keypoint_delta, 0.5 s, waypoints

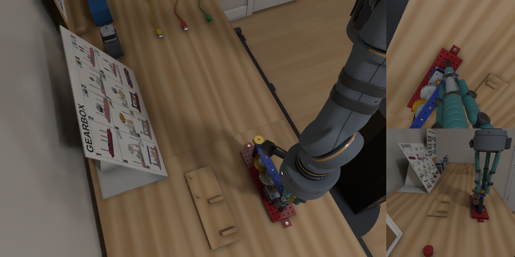R 194 749 227, 0 100 0, 7 0 -100, 24. Base. Camera 868, -4 87 49, 100 5 0

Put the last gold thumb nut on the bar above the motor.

R500501500521500466480500534 B500501500
